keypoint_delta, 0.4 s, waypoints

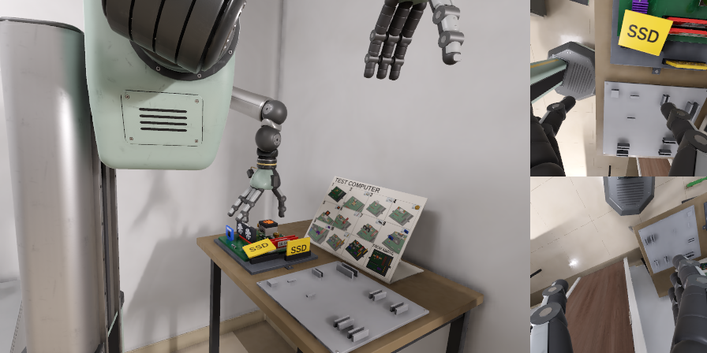R 203 -92 469, 0 100 0, -20 0 98, 126, tips 0 -75 145, 23 74 147, 0 74 147, -23 74 147. L 11 287 931, 0 100 0, 85 0 53, 110, tips 0 64 145, 23 -103 129, 0 -63 147, -23 -100 132. Base. Camera 482, 1 18 98, 100 -5 0

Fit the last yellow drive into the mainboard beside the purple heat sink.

R500500500 L450575613584455423568500440t500502500i500500500m500498499r500497497
